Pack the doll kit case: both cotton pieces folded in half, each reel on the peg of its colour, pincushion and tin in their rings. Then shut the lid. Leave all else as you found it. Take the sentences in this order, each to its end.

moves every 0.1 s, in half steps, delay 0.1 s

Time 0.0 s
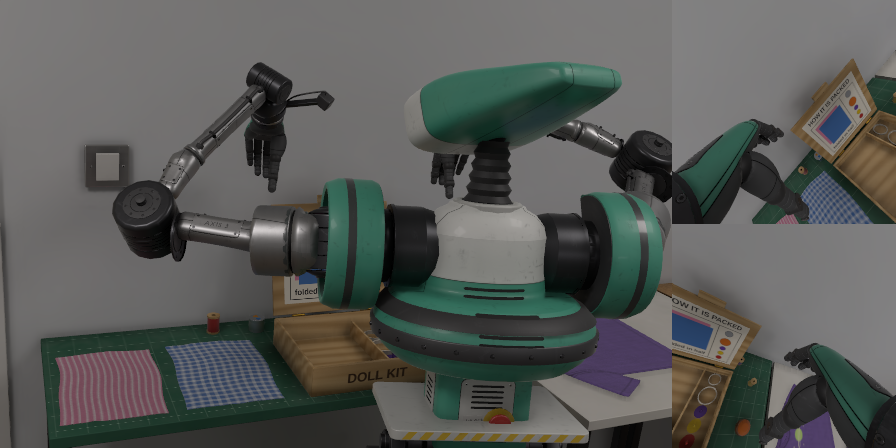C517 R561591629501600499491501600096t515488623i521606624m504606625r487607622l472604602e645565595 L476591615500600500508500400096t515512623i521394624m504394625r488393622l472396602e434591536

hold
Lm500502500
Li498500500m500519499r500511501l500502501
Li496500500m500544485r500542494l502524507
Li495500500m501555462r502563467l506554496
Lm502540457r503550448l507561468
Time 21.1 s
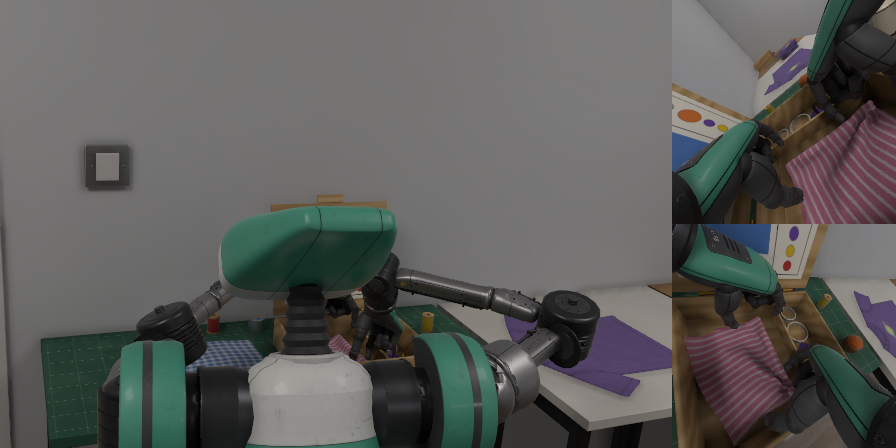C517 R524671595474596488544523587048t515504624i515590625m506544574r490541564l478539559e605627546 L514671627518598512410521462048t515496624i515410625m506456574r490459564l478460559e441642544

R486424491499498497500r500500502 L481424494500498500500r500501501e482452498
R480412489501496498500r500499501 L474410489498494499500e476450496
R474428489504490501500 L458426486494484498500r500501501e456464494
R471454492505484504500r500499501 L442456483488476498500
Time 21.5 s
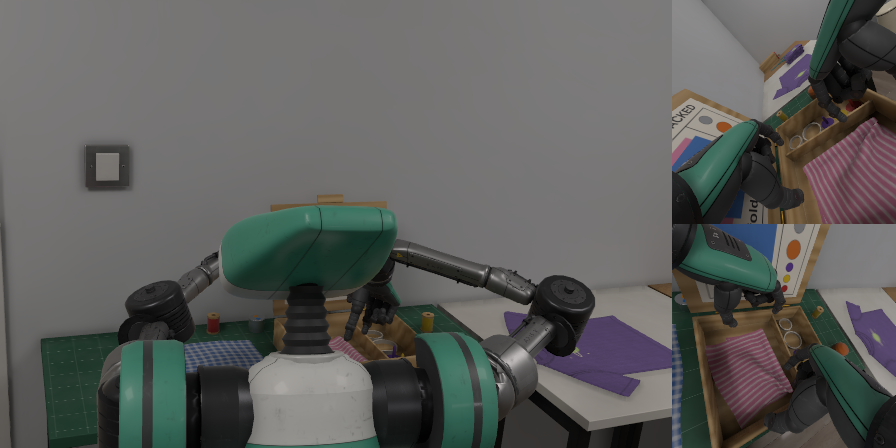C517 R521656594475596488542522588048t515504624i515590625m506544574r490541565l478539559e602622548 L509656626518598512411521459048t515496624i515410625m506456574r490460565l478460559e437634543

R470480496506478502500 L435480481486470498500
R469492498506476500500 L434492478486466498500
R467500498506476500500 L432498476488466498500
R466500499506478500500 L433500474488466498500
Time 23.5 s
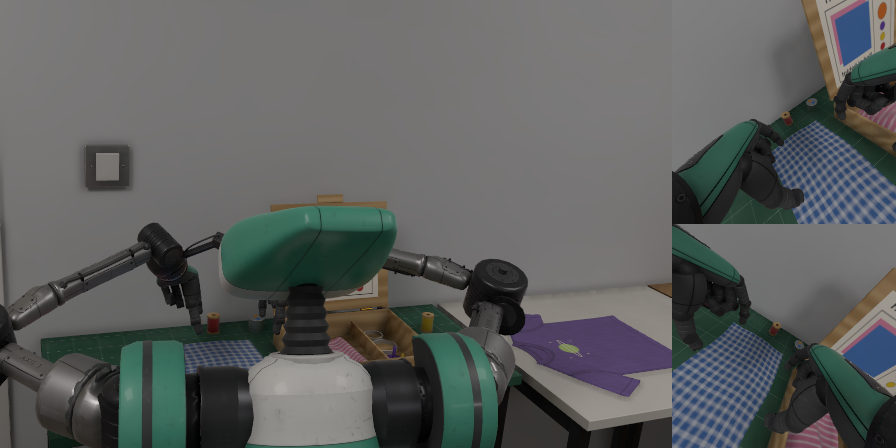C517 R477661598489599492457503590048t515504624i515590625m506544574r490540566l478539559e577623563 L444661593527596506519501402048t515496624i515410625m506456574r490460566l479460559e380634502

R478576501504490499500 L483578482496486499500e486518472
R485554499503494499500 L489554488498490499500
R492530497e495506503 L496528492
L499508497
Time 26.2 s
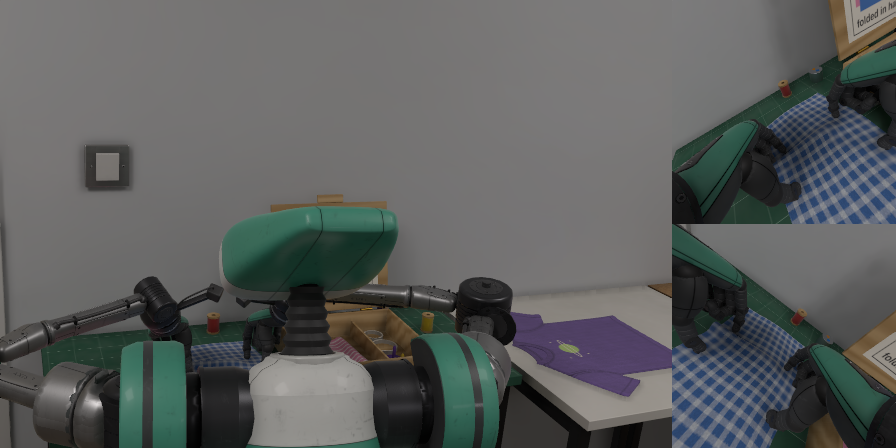C517 R473681598490599493453502588043t514508624i514588625m506544574r490540566l478539559e574630565 L443681589527596507522501403029t515485625i514426626m507456574r490460566l479460559e378640498

Rt501511500 Lt500489500i501511499
R496512501 L504514499t500489500i501513499
Rt501510500 Lt500489500
Rt501510500 Lt501492498i502516496
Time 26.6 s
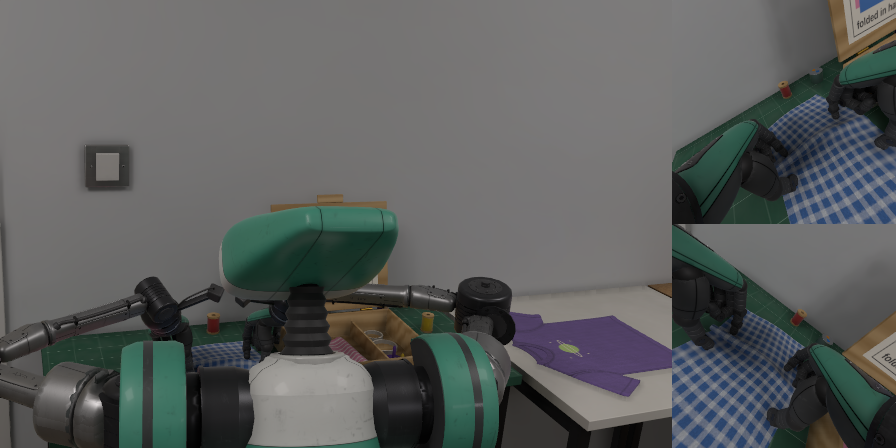C517 R473680597490599493453501588040t513511625i514588625m506544574r490540566l478539559e574630565 L444680589527596506522500402013t514475625i515437626m507456574r490460566l479460559e378640498

R495512503i501500500 L501514503t503474491i505529488m500500498r500499498l500500498
Rt503507499i501492500 Lt505462483i508537480m500500497r500500497
Rt504525496i503473497m500500497r500500497l500501498 Lt504468486i505525486m500500497l501500497
Rt506542488i505457490l501500497 L499510504t503474490i503518490m500500497r500500497
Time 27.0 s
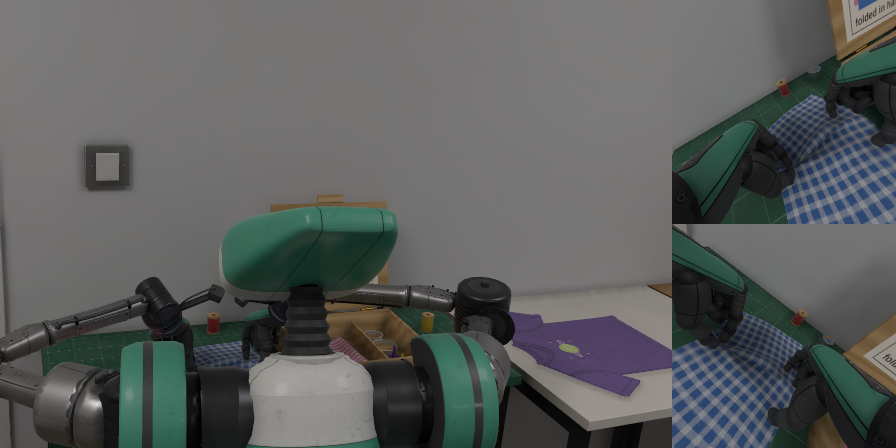C517 R472680598490599493453501588031t514517624i515583625m506544574r490540565l478539559e574630565 L444681589527596506522500402000t515467623i518454621m507456571r490460563l478460557e378640499

Rt505544484i506453484m500500497r500500497l501501497 Lt503479492i503514493m500500497r500500497l501499498
Rt504532485i505464483m500500497r500500497l501501497 Lt502483495i502510496m500500497l501499498
Rt503524488i504475487m500500497 Lt501487496i501506498m500500497r500500497l500500498
R500500500t502519492i503479491m500500497r500500497l500500498 L500506500t501485496i501508498m500500497l500500498
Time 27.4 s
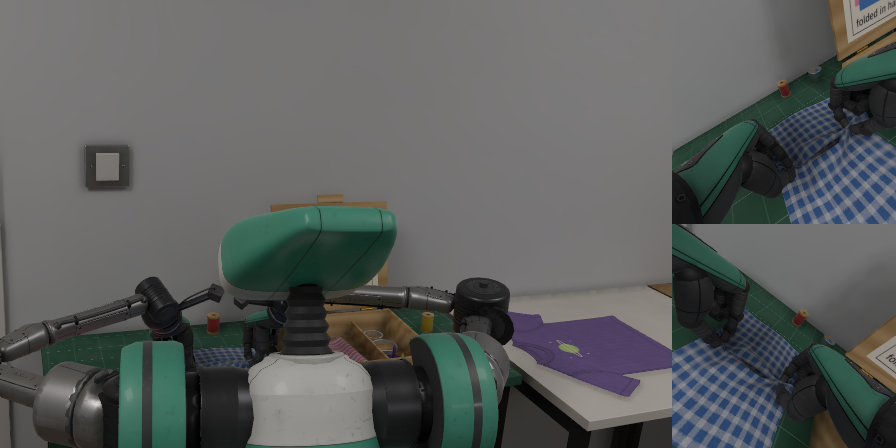C517 R472681598490599493452501588000t517542619i517557621m507544570r490540562l479540555e573631565 L444681589527596506522500402000t516467623i518455622m507456568r490460561l479460555e378640499

R500494500t502515495i503482494m500500497r500501497l500500498 L500500500t501484495m500500497r500499497l500500498
R500488500t501512496i502484494m500500497l500501498 L500494500t501483495i501509497m500500497l500499498
R500484500t500511497i500486495m500500497r500501497l500501498 L501488498t502481494i502509496m500499498r500499498
R500476500t499505499i499492497m500500497l500501498 L501476498t501484496i501506498m500499498r500499498l500499499
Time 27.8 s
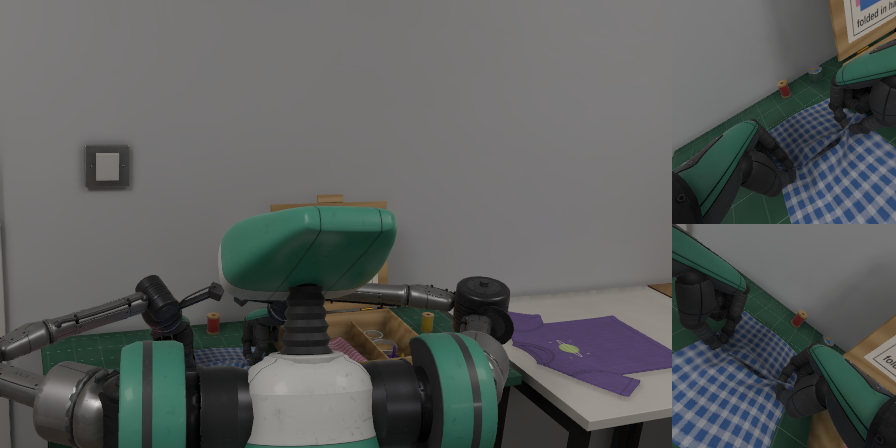C517 R472679598490599493452502588000t517543620i517558623m507544566r490541558l478541552e574630565 L444680590527596505522499402000t515469625i518456623m507456564r490459557l478459552e378639499

R500466500t499499502i499497500m500500497r500501498 L501464498t500489497i500501500l500499499
R500454500m500501498l500501499 L500452500r500498499
R501444498r500501499 L500444500e501476503
R501444498t500502499i500496499r500501499 L501444498m500500501
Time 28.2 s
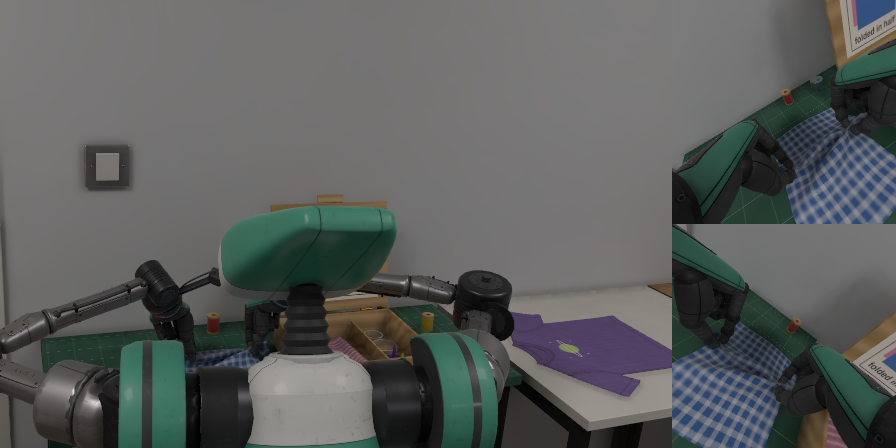C517 R472670598490599493453502588000t516541623i516557624m507545563r490542556l478542551e573626565 L444670589527596506522500403000t514468624i518454624m507455563r490457556l478458551e378636499

R498450499t500503499 L501450498
R500470500 L501470498r499500501
Ll501501501
Ri500497499m500500501 L500498500
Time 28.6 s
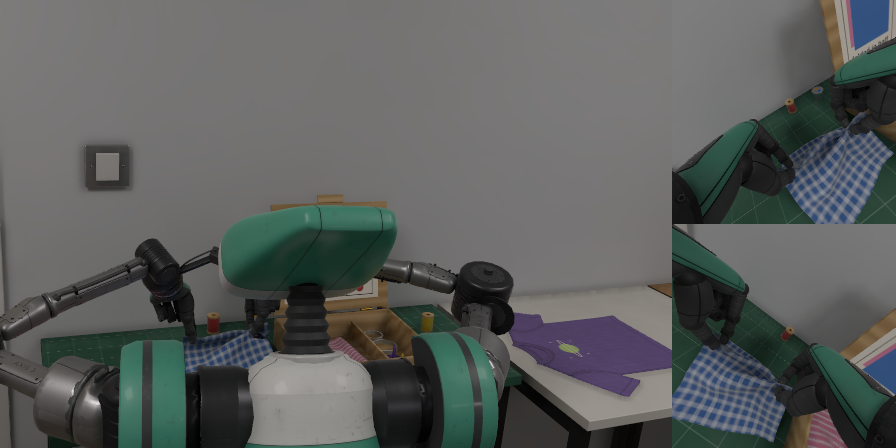C517 R472663598490599493452501588000t516541622i516557624m507545562r490543556l478542551e573623564 L444663589527596506522500403000t514468624i517454624m507455563r490457557l478458551e379633500

Rr500500501
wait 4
Rl501499501 L500502500
hold
hold
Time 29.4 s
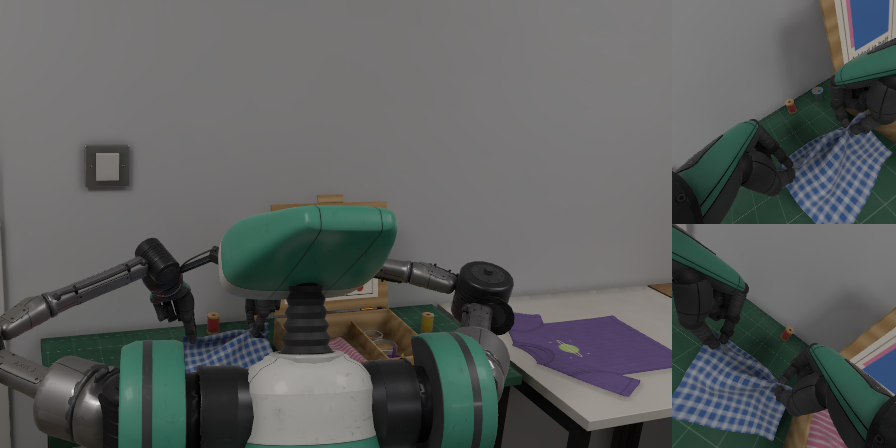C517 R472663598490599493452502588000t516541622i516557624m507545563r490543557l478541551e573623564 L444663589527596506522500403000t514468624i517454624m507455563r489457557l479459552e379634500

L500500500
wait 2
R507482498497502501500 L508482503500504500500
R518458496497506501500 L515456507502508501500
R532428494497512503500 L527428513504514501500
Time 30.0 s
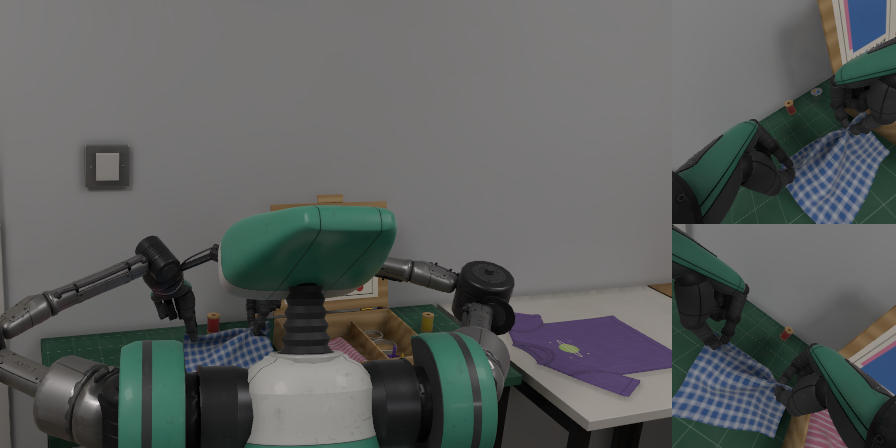C517 R473661598490599492454502589000t516541622i516557624m507545563r490543557l479541552e573623564 L444661590527596505520500402000t514468624i517454624m507455563r489457557l479459552e379633501

R539408490494516504500e523462482 L537410516504520501500e525466540
R544414487494520504500e525462481 L541412524505528504500e527466540
R545436485494526504500e523470482 L541432528505534504500e529474541
R540462486493530502500t500503499i500496499 L539460530505538504500
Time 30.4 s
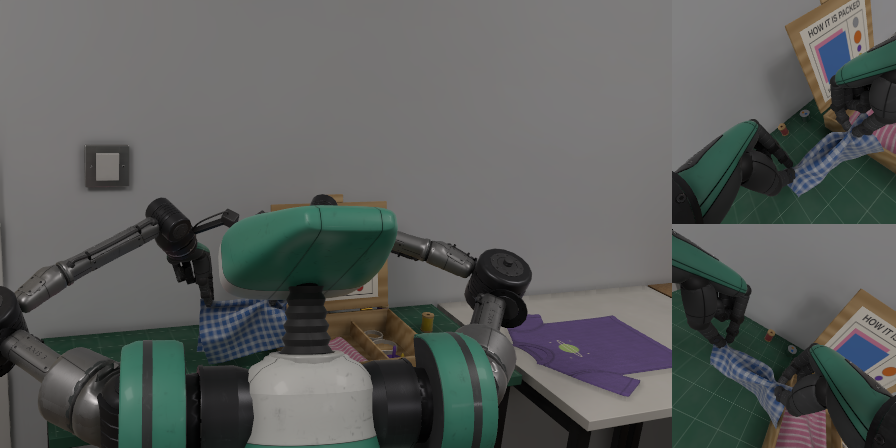C517 R482643595485598491468504595000t516541622i516557624m507545563r490543557l479541552e580615560 L453643595525597503501503400000t514468624i517454624m507455563r489457557l479459552e385626510

R535480484493532502500t500505498i501494498l500501499 L536480531507538504500
R529490482495532503500t500507498i501493498r500501499 L534492530507538504500
R525496481495530503500t501504499i501496499m500501499 L537496529507538504500t502490497i501505498
R525498483495530503500t500502499i500497499 L537496527507538504500t502489497r500500499l500499499
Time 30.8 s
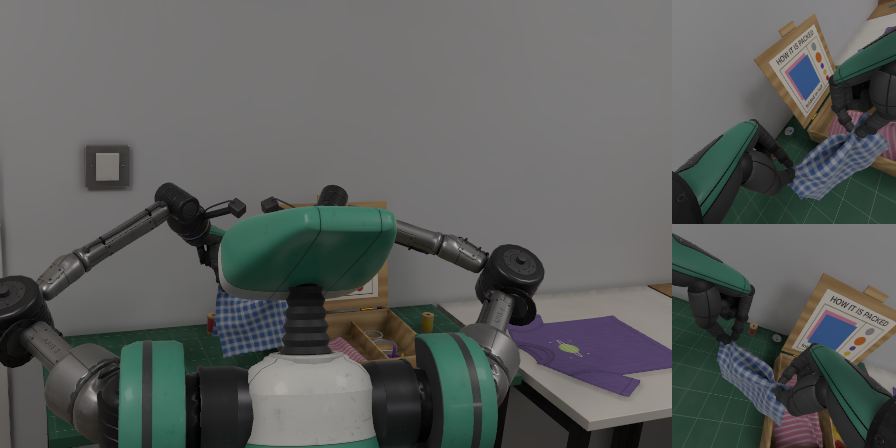C517 R488640592481598491488507599000t515541623i516556624m507545563r490543556l478542551e582613558 L459640601523597501476507403000t514467624i517454624m507455563r489457557l479459552e389626516

R524498485496532501500t500503499m499500500 L539498528507538504500i501506498
R520496485496532501500m500499501l500500501 L542496526509538503500i501505498
R518496485496530501500r499499500 L542496525509538503500t501488497i501507497
R518498485496530501500 L543496523509536503500t502485496i502509496m500500499
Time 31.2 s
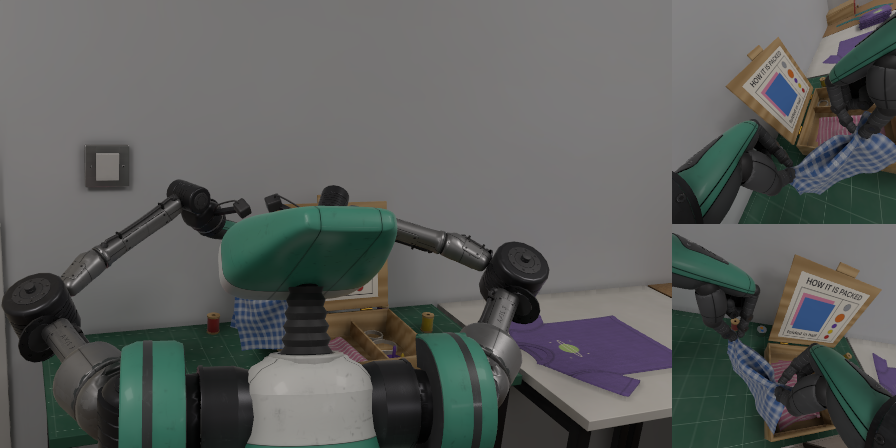C517 R493639589478597493511510599000t515541623i516557624m506545563r490543556l478542551e583611557 L468639607520598500450511414000t515467624i518454624m507455563r490457556l478458551e396627524

R515498486497530501500 L543496523509536503500t502484495i502511495e541498530
R515498488496530501500 L546496521509538503500t502482494i502513494e543496529
R512496489496530501500 L546496519512538502500t501481494i501515493
R511498491496530501500 L547498518512536502500
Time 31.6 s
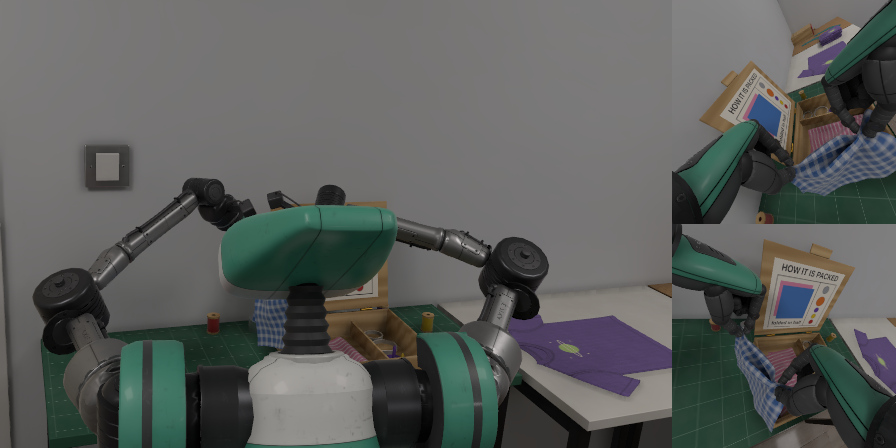C517 R496639586475597496535513593000t515541623i516557624m507544563r489542556l478542551e582609556 L479639612518598502426515435000t514466624i518453624m507455563r490457556l478458551e408628533

R509496492496530501500e489478494 L547496516512536502500
R514508496496526499500e497474489 L552506515512534502500t502480493i503516492
R523522501496522499500e508486490 L556522516513530500500
R532542506494512498500e523510495 L553542518513520500500
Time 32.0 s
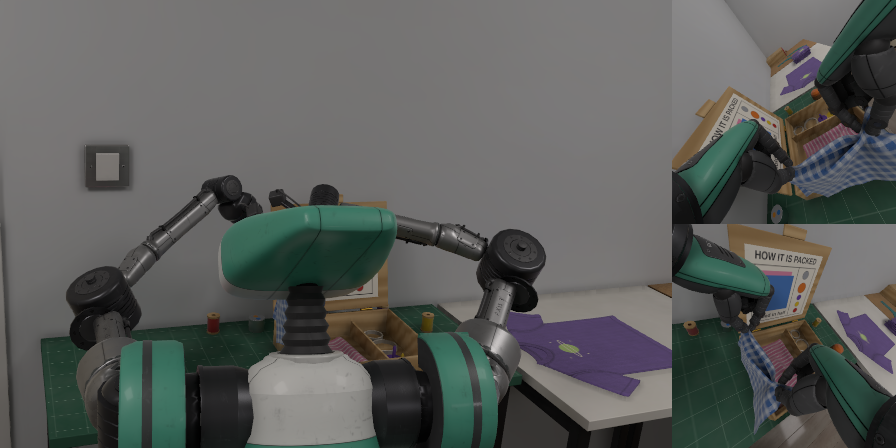C517 R499640586475597498551515585000t515541623i516557624m507544563r489542556l478542551e581605555 L488639615517598505413518454000t514466625i517452624m507455563r490457556l478458551e416628537

R538558513 L548558520510508501500
R541564516496498499500 L542566518508500501500t502481494i502516493
R543562516498496499500 L541562518506498500500t502487496i502511496r500499499
R543554516 L541554518t501490497i500508497
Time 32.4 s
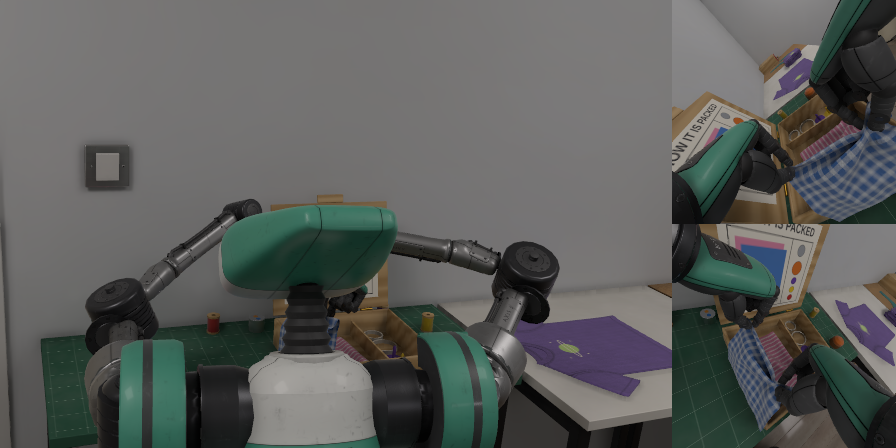C517 R508653589475597496553517583000t515541623i516557624m507544563r489542556l478542551e590612554 L499653620518598511410521461000t515466625i519453624m507455563r490457556l478458551e424635540

R542550514 L541550518t500488497i499508497
R541548516498500499500 L541548516502500501500m500500501r500500501
R541548516 L541548518
R541548516501500498500 L541546518l500501501
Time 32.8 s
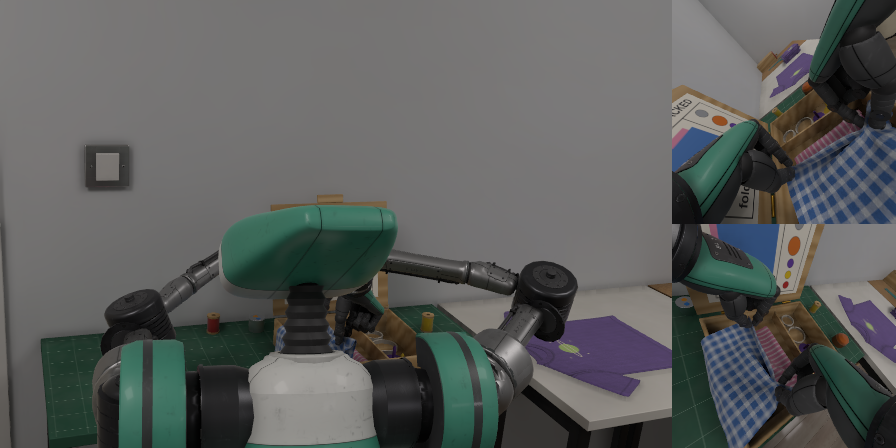C517 R517664592476597495553518583000t515541623i516557624m507544563r489542556l478542551e598619551 L508664623517598512410521461000t514466625i517452625m507455563r490457556l478458551e432639542

R542546514 L541546518
R540542513 L537544516502498501500e536504506
R536538512 L533538515e532496504
R525526508 L522524509e525496502
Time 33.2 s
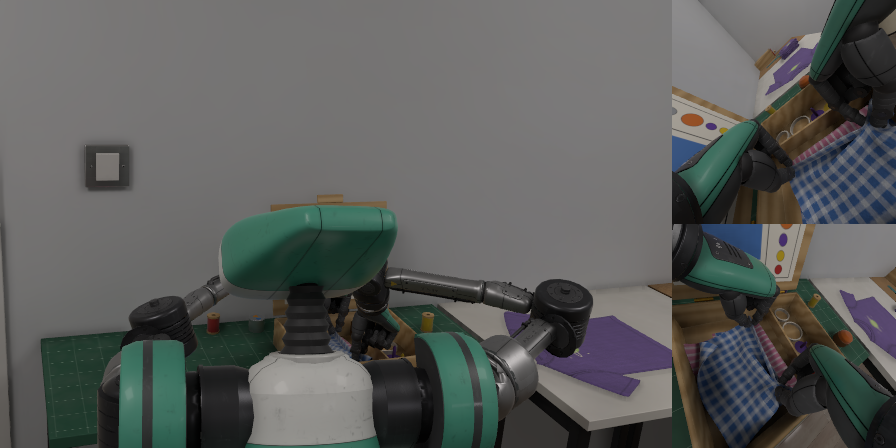C517 R524672595476597495553517583000t515541623i516557624m507544563r489542556l478542551e603623548 L515672626517598512410521461000t514466625i517452625m507455563r490457557l478459552e439641543

Le510500501
hold
R499500497498500499500 L498500499
hold
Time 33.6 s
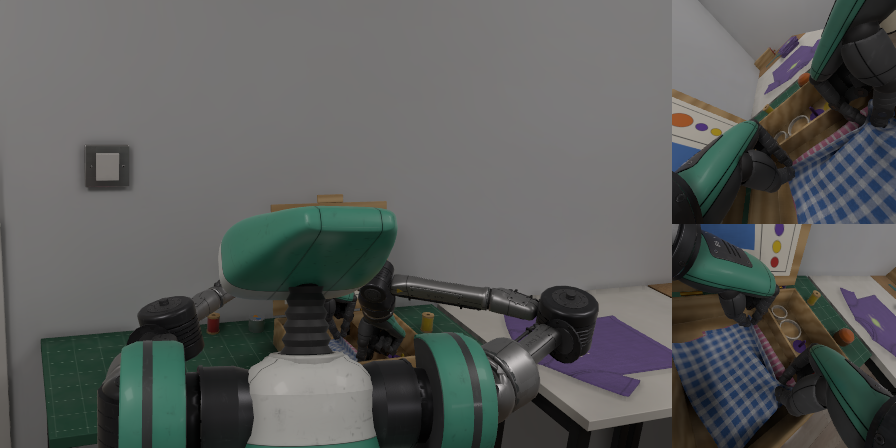C517 R526675595476597495553517583000t515541623i516557624m507544563r489542556l478542551e605625546 L517675627517598513411521460000t514466625i517452625m507455563r490457557l478459552e442640544

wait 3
R500498500 L500498500
hold
L500498500
hold
hold
R501498498t500502499m500500501r500500501l501499500 L500496500t502490497i502508497
R501496498t500495501i500503500m500500502r500500502l501498502 Lt501497498i500498500m500501503r500502502l501500501
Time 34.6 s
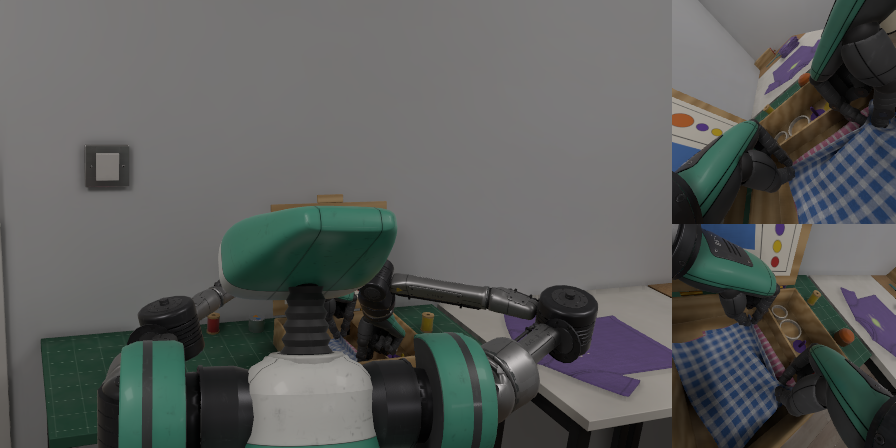C517 R526675596476597494553518583000t515541623i516557624m507544563r489542556l478542551e605625546 L517674627517598513411521460000t514466625i517452625m507455563r490457557l478459552e442640544

R501494498t500484502i499512501m500499507r501498506l501498505 L500494500t501509499i498482501m500500506r500501504l501502506e498488499
R500492500t500479502i499517502m500499505r501497506l500499504 L500494500t501515499i497472501m500500506r500501504l501501504e498484499
R500486500i499514501m499500508r500499506l501498504 L498486499i498477500m500500506r500501503l500501503e498484499
R498478499r500500504l501499503 L499478497m500500503r500500502l500500502e498482499
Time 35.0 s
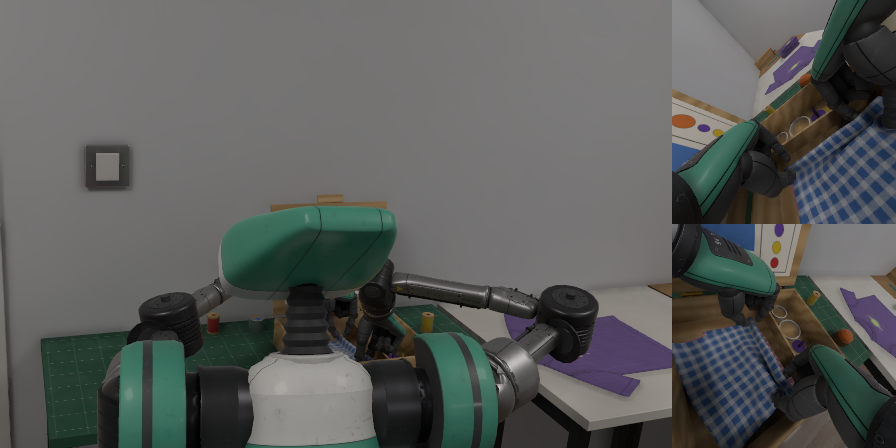C517 R526674595476597494553518583013t515528624i515568625m507543569r490540562l478540556e605625546 L517674628517598513410521460011t515472624i516437626m507456569r490458561l478460556e442638544

R495466496r500500502 L497466497i500498500m500500502r500500502e496474499
R493456496r500500501 L495454496m500501503r500500502e494472498
R489440494l500500501 L489438494r500500502l501500502e491466497
R485428493 L485428493500502500500r500500502e490456492
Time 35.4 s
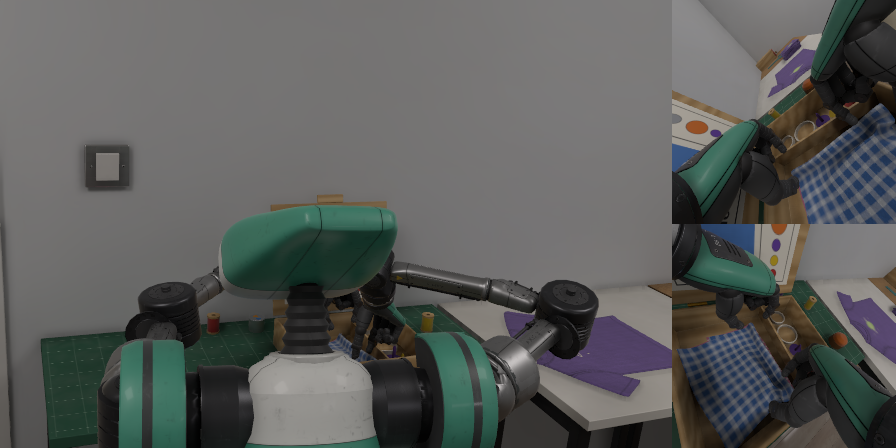C517 R526667595476597494553518583025t515519625i515575625m506544574r490540565l479539558e604622546 L516667627517598513411521460025t515481624i515426626m507456573r490459563l478460558e441633543

R485434493 L488434492e496458494
R489450494 L491450495r500501501
R496474499 L494474498500500500500r500501501
L498490499
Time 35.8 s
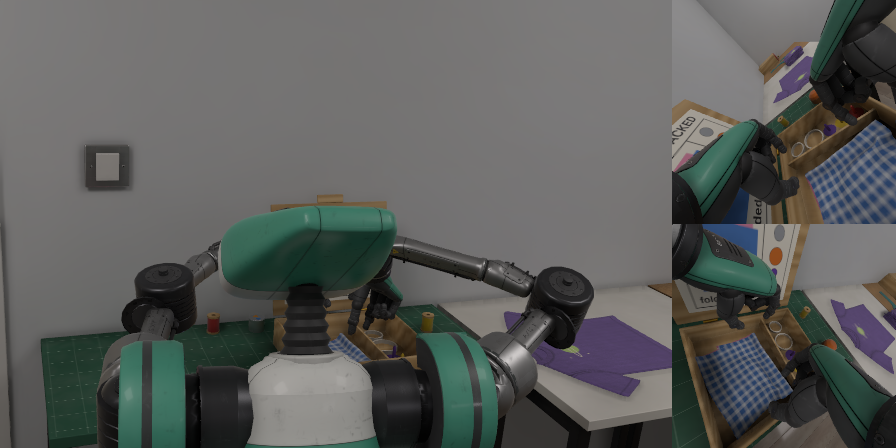C517 R523654594476597495553517583025t515519625i515575625m506544574r490540566l479539559e601618548 L514654626517598513410521461024t515481624i515426626m507457575r490459565l479461559e440626543

R500500500
hold
hold
B500495501
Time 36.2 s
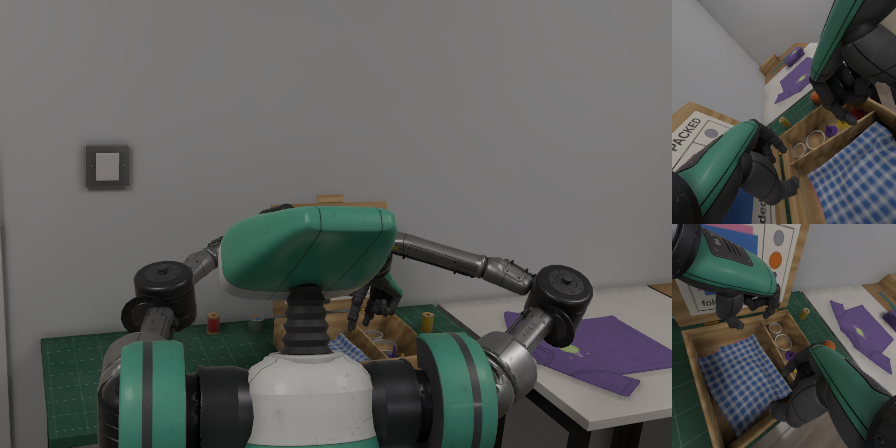C517 R523653594476597494553518583025t515519625i515575625m506544574r490540566l479539559e601617548 L514653626517598513410521461024t515481624i515426626m507457575r490460566l479461559e440625542

B501486503
B502475505
B503464506
B503455508
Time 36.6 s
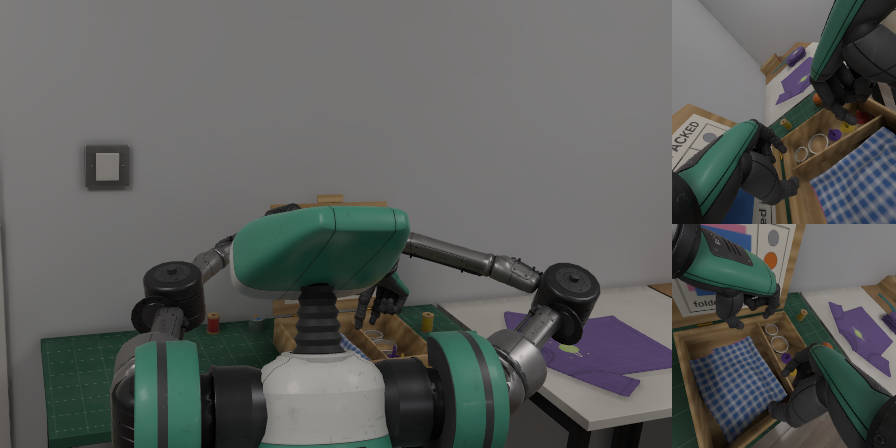C517 R530653597477597494552517584025t515519625i515575625m506544574r490540566l479539559e608617552 L520653629517598513411521460024t515481624i515426626m507457575r490460566l479461559e448625544

B504448510
B505442511
B505437511
B505434512
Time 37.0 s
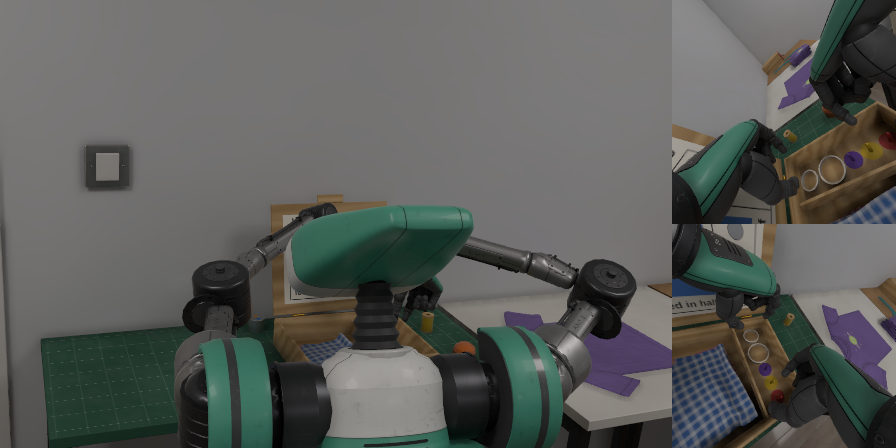C517 R548653605477597493549517585025t515519625i515575625m506544574r490540566l479539559e629617562 L538653637517598514412521457024t515481624i515426626m507457575r490460566l479461559e468625550

B505433512
B506434512
B506437512
B505441511
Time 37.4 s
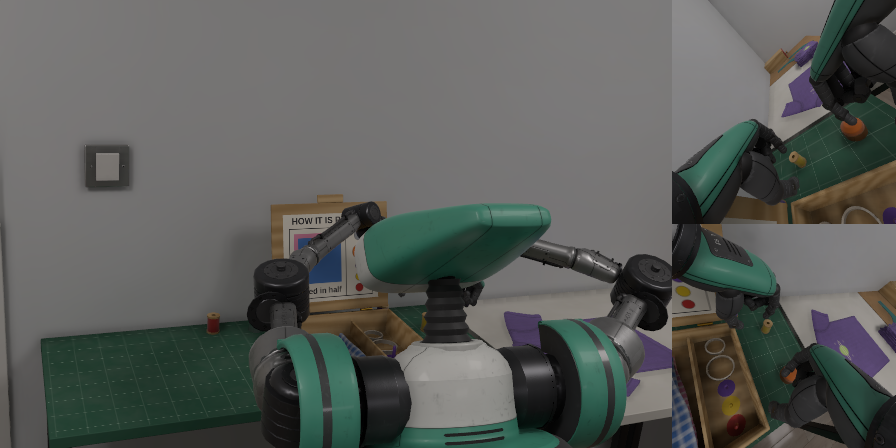C517 R570653615477597493546518587025t515519625i515575625m506544574r490540566l479539559e651617575 L559653646516598514414521454024t515481624i515426626m507457575r490460566l479461559e491625557

B504446510
B503454508
B503462507
B502472505
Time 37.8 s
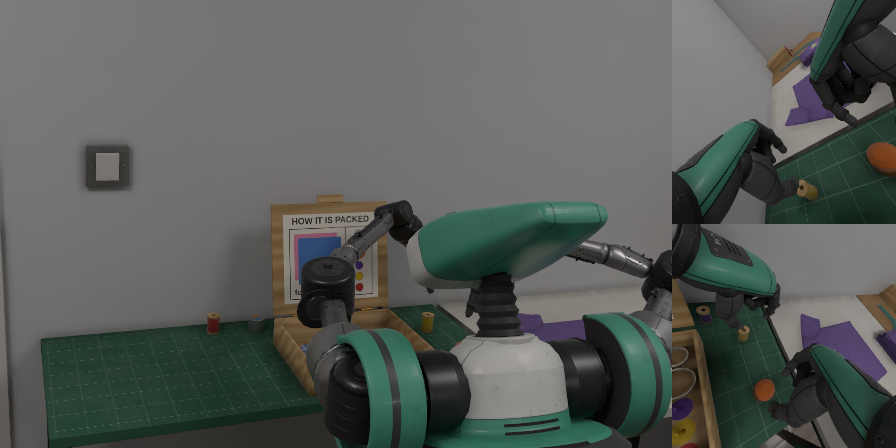C517 R586653623477597492544518588025t515519625i515575625m506544574r490540566l479539559e668617585 L573653654515598515415521452024t515481624i515426626m507457575r490460566l479461559e508625563

B502482504
hold
hold
hold
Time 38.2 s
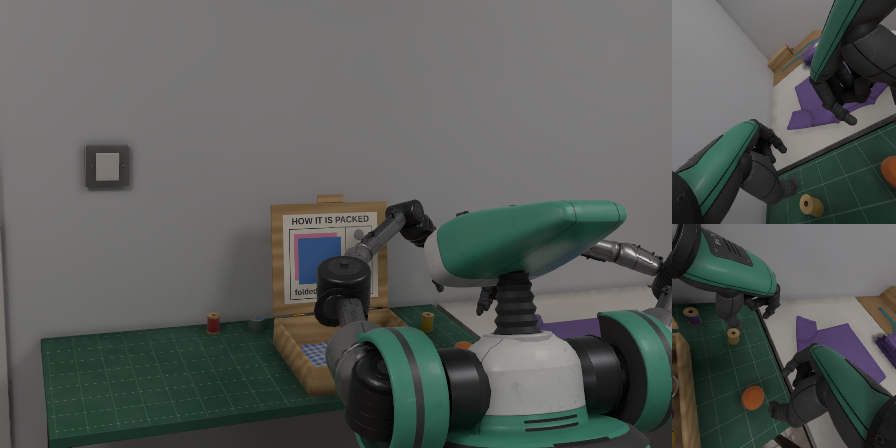C517 R589653625477597492543518588025t515519625i515575625m506544574r490540566l479539559e671617588 L576653656515598515415521451024t515481624i515426626m507457575r490460566l479461559e512625565

hold
hold
hold
hold
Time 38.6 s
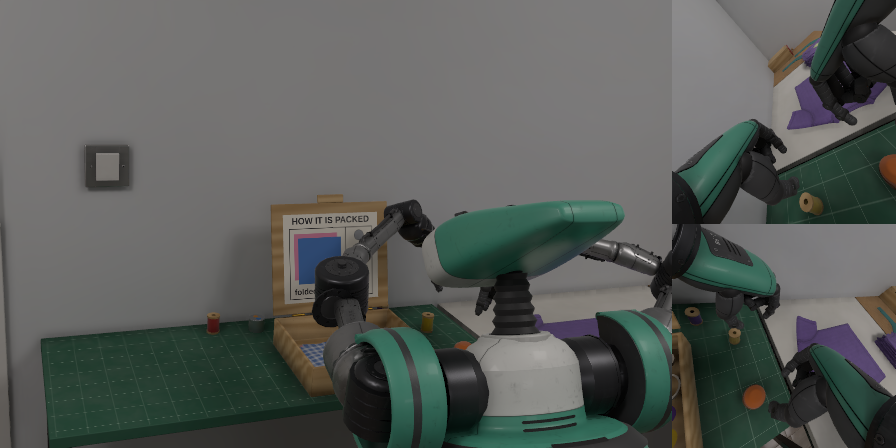C517 R589653625477597492543518588025t515519625i515575625m506544574r490540566l479539559e671617587 L576653656515598515415521451024t515481624i515426626m507457575r490460566l479461559e512625564

hold
L479500488498492499500
L458502476496482500500
L433502463494472499500
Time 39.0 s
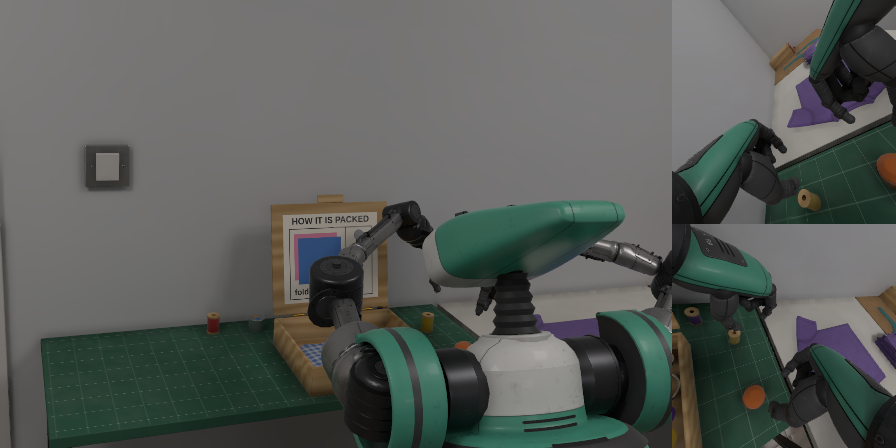C517 R589653625477597492543518588025t515519625i515575625m506544574r490540566l479539559e671617588 L572654654515598514418520446024t515481624i515426626m507457575r490460566l479461559e504625563

L421504453492466498500e398476453
L413504449490464498500e403470442
L413506449490464498500
L415506450490464498500
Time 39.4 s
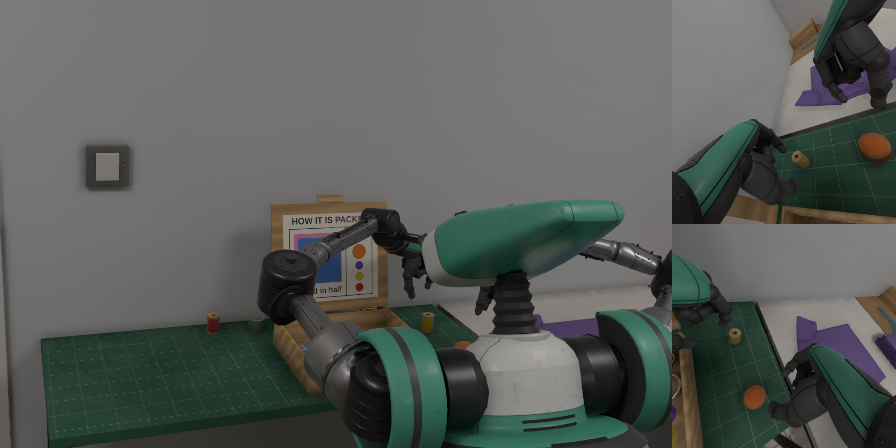C517 R588653625477597492543518589025t515519625i515575625m506544574r490540566l479539559e671617587 L554655643513598512435517426024t515481624i515426626m507457575r490460566l479461559e484620551

L413506449490464498500
L411506448490464498500e440478433
L411506448491464496500
L413506449491462496500
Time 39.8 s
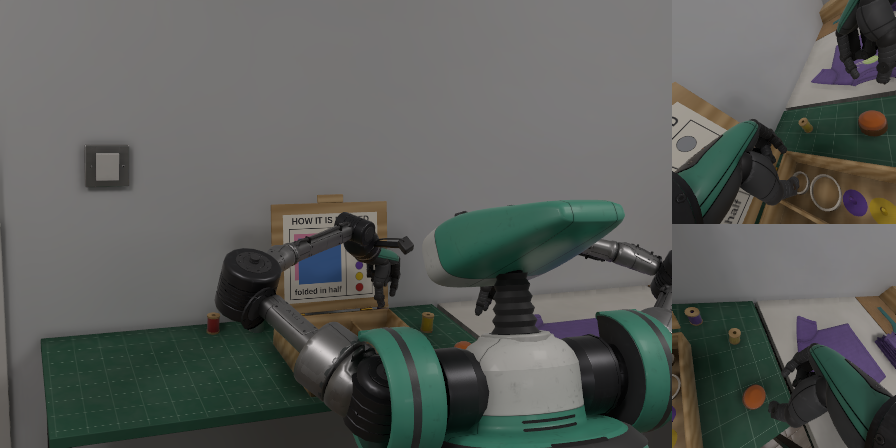C517 R588653625477597492543518589025t515519625i515575625m506544574r490540566l479539559e671617588 L535656633512599509458514410024t515481624i515426626m507457575r490460566l479461559e470616536

L412506451492462494500
L411506450492464494500e460500429
L411506450492464494500e465502429
L413504454492464494500e468508430
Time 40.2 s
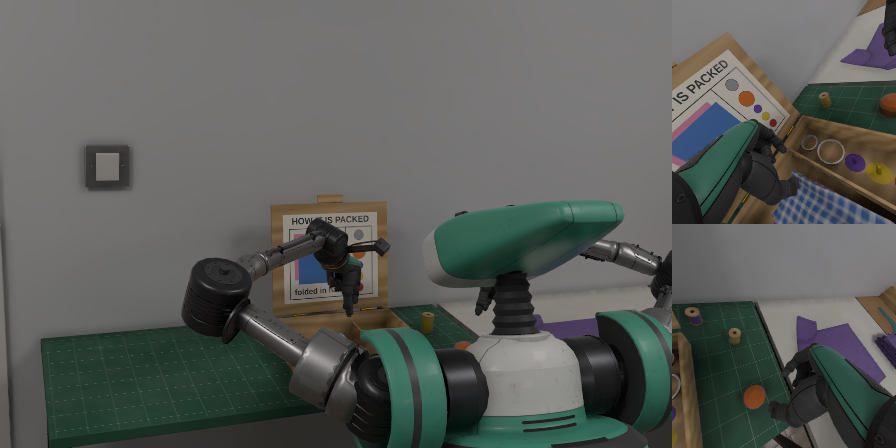C517 R588653625477597492543518589025t515519625i515575625m506544574r490540566l479539559e671617588 L516658622515599508485510402024t515481624i515426626m507457575r490460566l479461559e461617521

L415504459493464492500e475514440
L420504468493464492500e481512450
L424504478494464493500e486510458
L428500489496464494500e491506467
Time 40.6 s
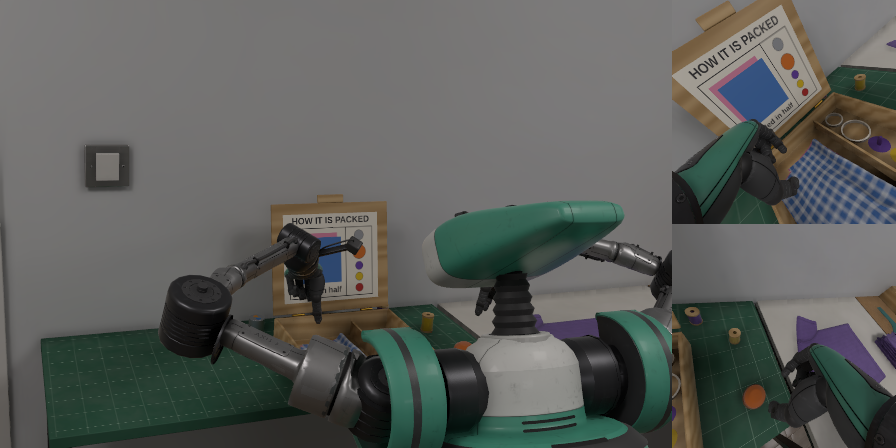C517 R588653625477597492543518589025t515519625i515575625m506544574r490540566l479539559e671617587 L499658615518598508512506401024t515481624i515426626m507457575r490460566l479461559e456619509

L430502494495464491500e496502480
L436502506495462491500e497504492
L439498514497462492500
L442500517499464493500
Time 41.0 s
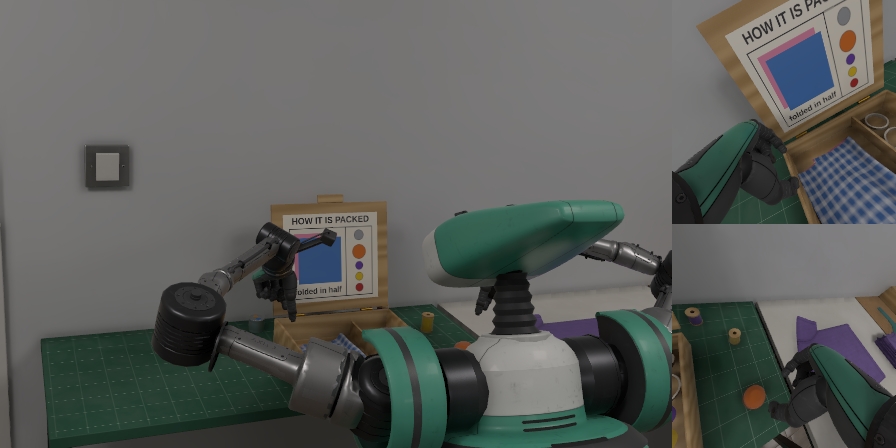C517 R588653625477597492543518589025t515519625i515575625m506544574r490540566l479539559e671617587 L485659616522597511539502408024t515481624i515426626m507457575r490460566l479461559e456620507

L441498519499464493500
L441498519501464494500
L441498519502462492500
L443498518502462492500e506490511
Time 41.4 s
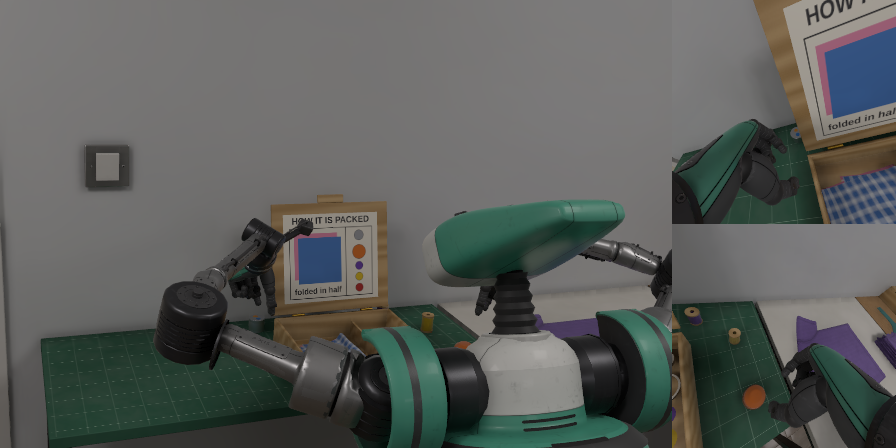C517 R588653625477597492543518589025t515519625i515575625m506544574r490540566l479539559e671617587 L474659620524596516559499419024t515481624i515426626m507457575r490460566l479461559e456620508

L443498518502464492500
L442498517503464493500
L441496519503462493500
L442498517503462493500
